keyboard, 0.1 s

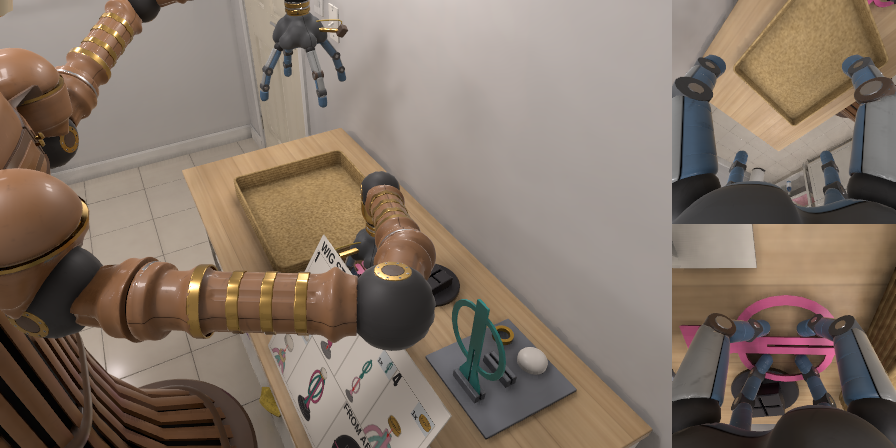R 64 864 807, 0 100 -1, 34 1 94, 60, tips 0 -40 179, 39 0 178, 0 39 178, -40 0 179. L -106 520 1207, 0 100 0, 46 0 -89, 195, tips 0 110 179, 110 0 179, 0 -110 179, -110 0 179. Base. Camera 1672, -3 63 77, 100 4 0

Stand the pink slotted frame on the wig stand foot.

R> r5 z4
